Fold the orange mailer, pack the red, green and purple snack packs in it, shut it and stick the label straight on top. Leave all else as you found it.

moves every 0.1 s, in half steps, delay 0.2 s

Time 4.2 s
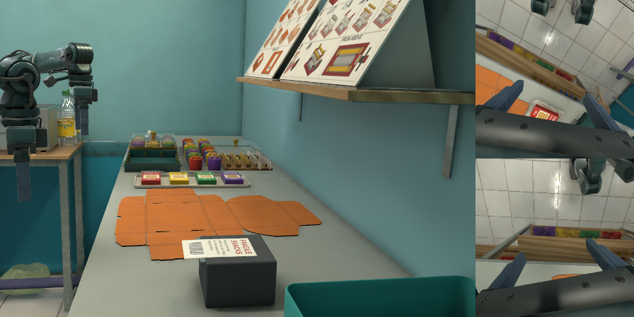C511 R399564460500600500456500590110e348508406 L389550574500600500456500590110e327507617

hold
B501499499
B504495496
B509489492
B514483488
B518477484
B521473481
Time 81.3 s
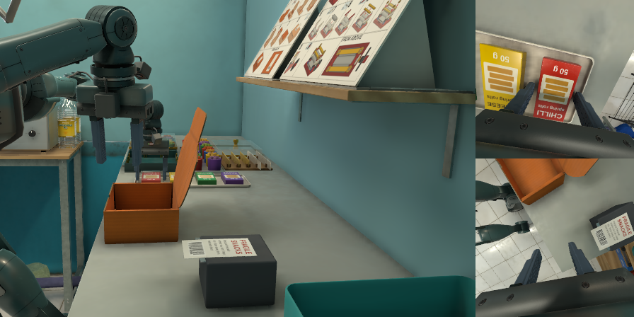C511 R452542437502599514600500491050e402514378 L435589598500600500401500483072e367520628

hold
L500500500500500500497
hold
L500500500500500500497
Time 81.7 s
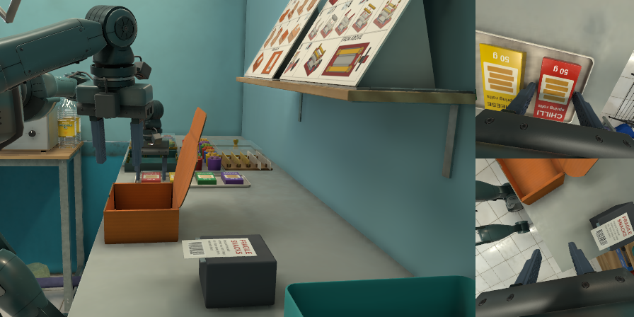C511 R452542437502599514600500491050e402514378 L435589598500600500401500483066e367520628

hold
L500500500500500500497
hold
L500500500500500500497
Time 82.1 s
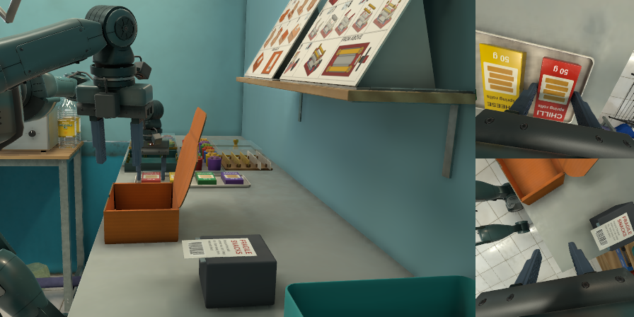C511 R452542437502599514600500491050e402514378 L435589598500600500401500483060e367520628

hold
L500500500500500500497
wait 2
L500492500
L500456500
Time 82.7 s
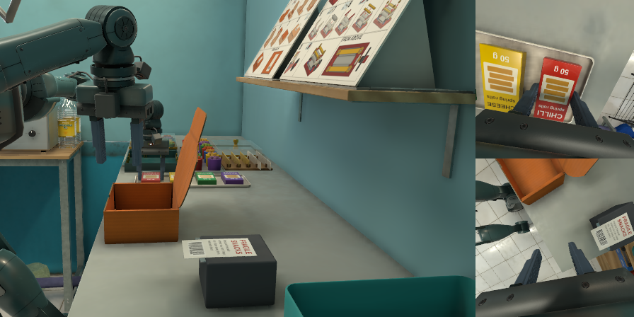C511 R452542437502599514600500491050e402514378 L435589598500600500401500483057e367520628

L500422500
L500436500
L500474500
hold
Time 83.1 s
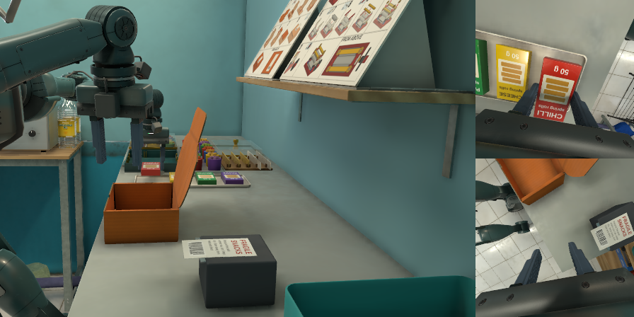C511 R452542437502599514600500491050e402514378 L435579599501600500401501483057e365520628

hold
L502492475500514500500
L506484451500530500500
L508480439500538500500
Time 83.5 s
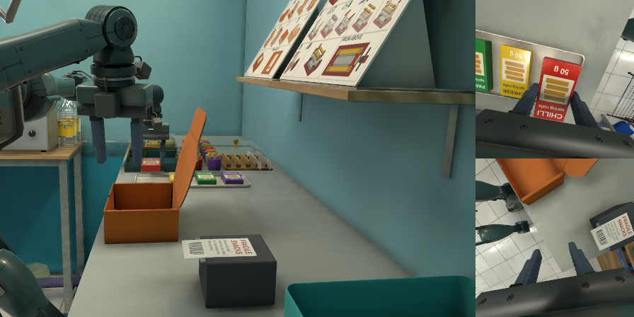C511 R452542437502599514600500491050e402514378 L435578598500600500401500484057e365520628

L506480439500540500500
L506480439500540500500
L506480439500538500500
L506480439500538500500
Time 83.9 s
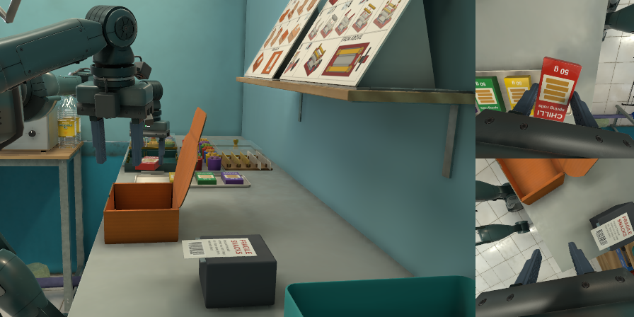C511 R452542437502599514600500491050e402514378 L436574586500600500401500511057e372518628

L506480439499538502500e547476486
L507480437500538500500e552472484
L510482434500538500500e555470481
L511486425500538500500
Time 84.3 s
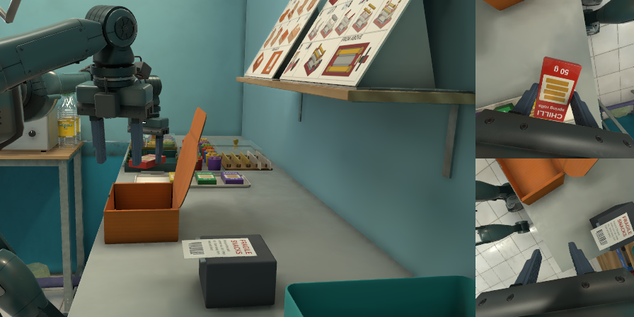C511 R452542437502599514600500491050e402514378 L438569571500600501409500542057e385513625

L511488417500538500500
L513492405498536499500
L516498398497534501500
L519500395499534502500
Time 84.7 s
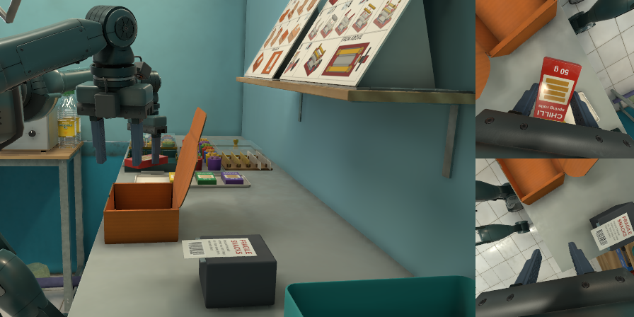C511 R452542437501599514600500491050e402514378 L440566556500600501422500562057e396508620

L520500393500534500500e585472423
L520500393498534499500
L517502394498534499500
L517502394498532499500
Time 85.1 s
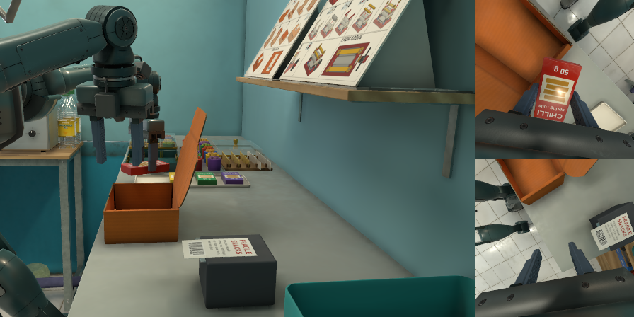C511 R452542437502599514600500491050e402514378 L444566531500600500442499582057e418502601

L519502395500532500500
L520500393500534500500e551494401
L519504395498534499500e542498402
L518518403499530497500e534510408
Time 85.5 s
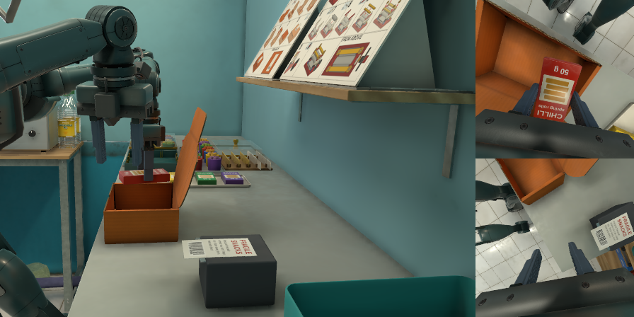C511 R452542437502599514600500491050e402514378 L447567511499600501461499592057e428501587

L516542417498526499500e527522416
L514570448500516500500e519536443
L508590482
L504586499
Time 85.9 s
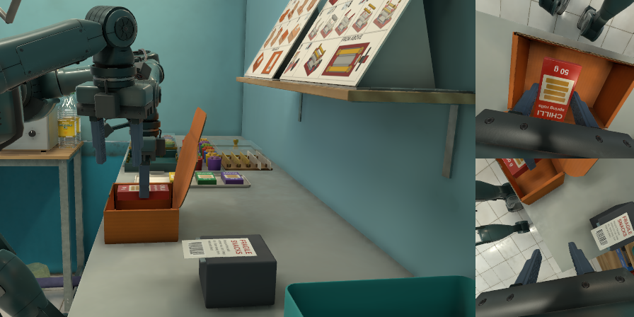C511 R452542437501599514600500491050e402514378 L451573492499600500481500598057e436503567

L501564503498500499500
L501534503
L501514503500500500511
hold
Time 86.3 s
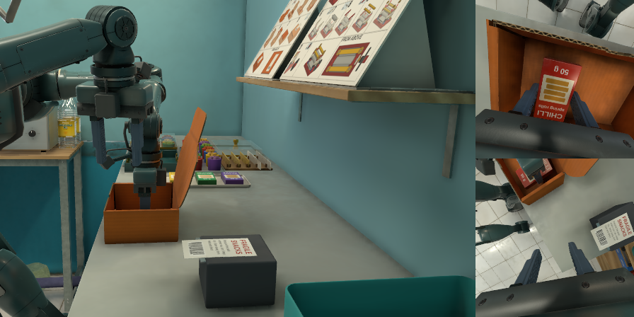C511 R452542437502599514600500491050e402514378 L451589491499600500482500598057e438513562

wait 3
L500500500
hold
hold
L500456500
L497412501500500500504
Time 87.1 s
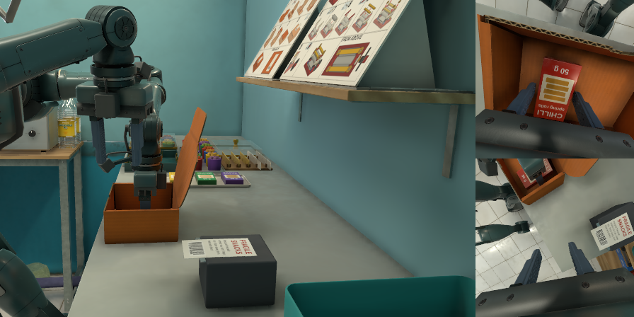C511 R452542437502599514600500491050e402514378 L452589491499600500482500598068e438513562

L494392513499496497500
L488406530500490500500
L485440563500478500500
L482476591500468500500e468480586
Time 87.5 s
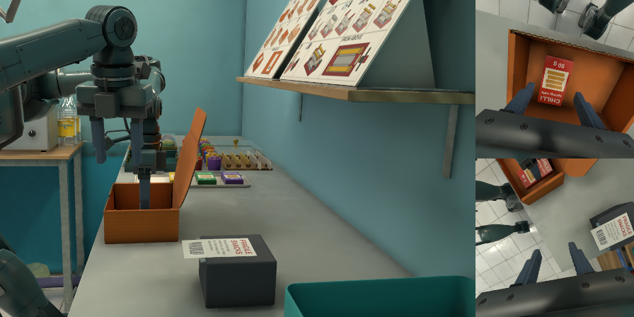C511 R452542437502599514600500491050e402514378 L451573493501600500480500598072e436503567

L482498608499462502500e459490600
L482500610499462502500
L482500608502462501500
L480502607502462501500
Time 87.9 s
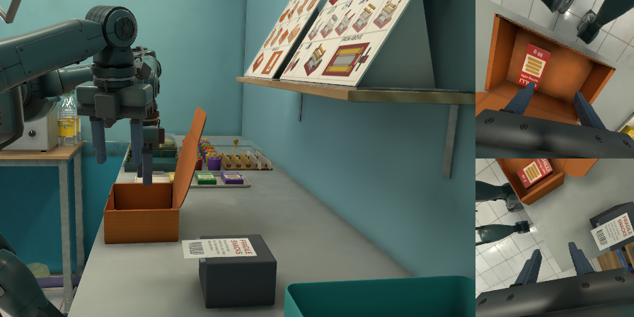C511 R452542437502599514600500491050e402514378 L447567512500600499458501591072e428501588

L480502607502462501500
L482500610500462500500
L482500608500462500500
L482500608501462503500e412520571
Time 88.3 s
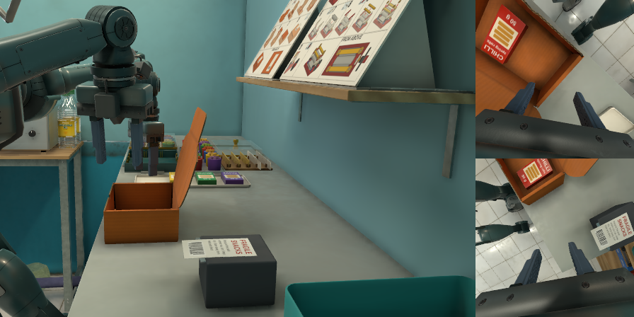C511 R452542437501599514600500491050e402514378 L443567535500600500435500576072e413504607

L482500608501462503500e410518560
L487502606502462501500
L520510598500462500500
L555516586502462501500
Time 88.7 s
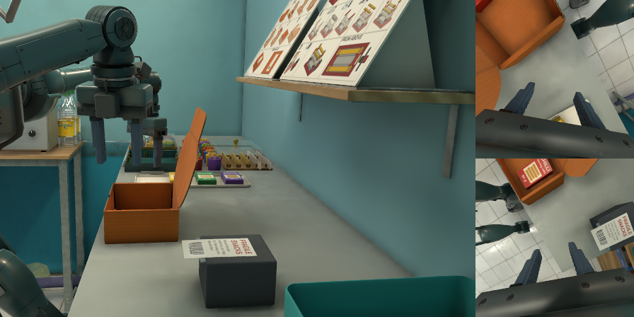C511 R452542437501599514600500491050e402514378 L440567555500600500418500558072e399507618

L574522580502462501500
L575522578502462501500
L574522580501460498500
L576522581501460498500
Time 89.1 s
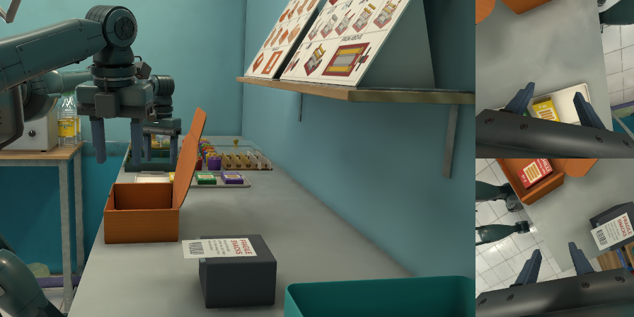C511 R452542437502599514600500491050e402514378 L451571576499600500404500529072e391511622

L576522581503462499500
L577520579502462501500e536494481
L577520579501462498500e546494476
L572518573501464498500
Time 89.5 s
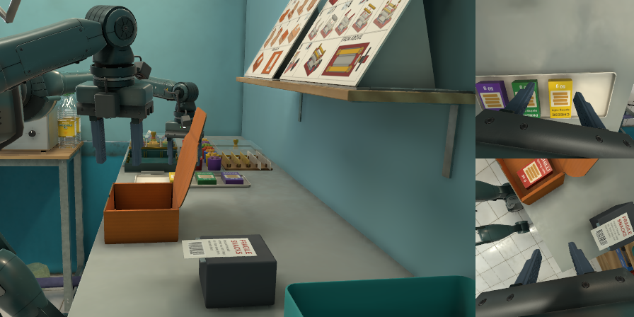C511 R452542437502599514600500491050e402514378 L466575593499600500400499501072e397512619

L547514548501476498500
hold
hold
hold
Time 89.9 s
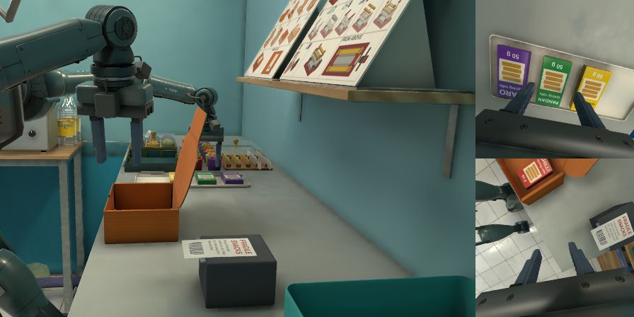C511 R452542437501599514600500491050e402514378 L477579606499600499402499480072e404512616

hold
hold
L500522500500504500500
L500542500500508500500
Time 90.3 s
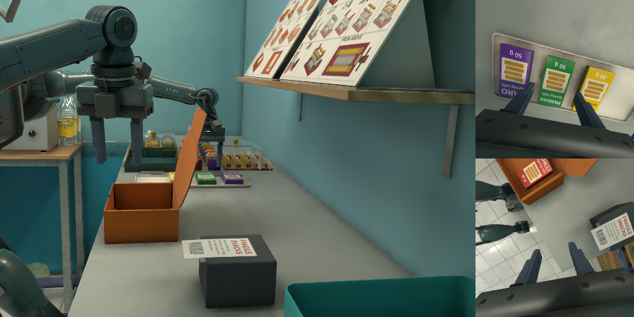C511 R452542437501599514600500491050e402514378 L478579605500600500402500480072e404512616

L499552502
L502544501
L500528500
L500512500
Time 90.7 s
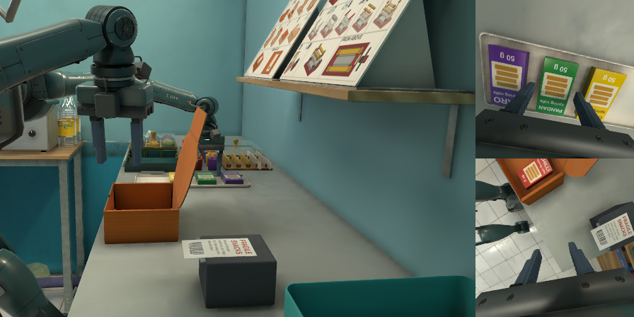C511 R452542437502599514600500491050e402514378 L478588606500600500401500483072e405515615

hold
hold
L500500500500500500497
hold
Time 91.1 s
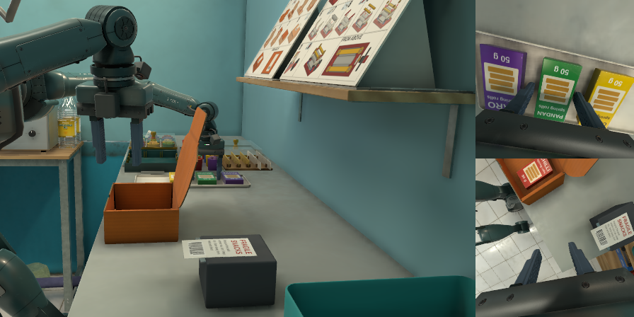C511 R452542437502599514600500491050e402514378 L478589606500600500401500483072e405515615

L500500500500500500497
hold
L500500500500500500497
hold
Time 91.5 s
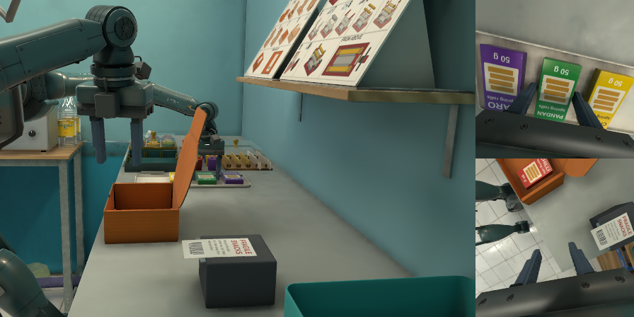C511 R452542437502599514600500491050e402514378 L478589606500600500401500483067e405515615

L500500500500500500497
hold
L500500500500500500497
hold
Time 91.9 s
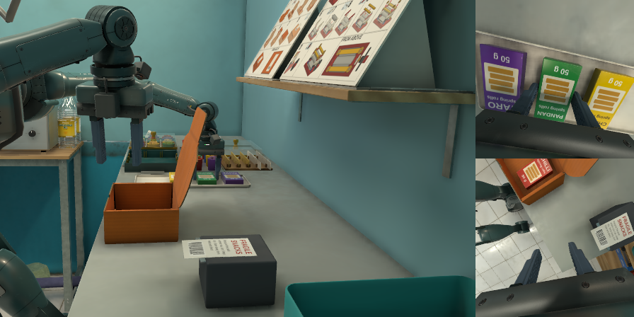C511 R452542437502599514600500491050e402514378 L478589606500600500401500483061e405515615

L500500500500500500497
hold
L500492500
L500456500
L500420500
L500436500
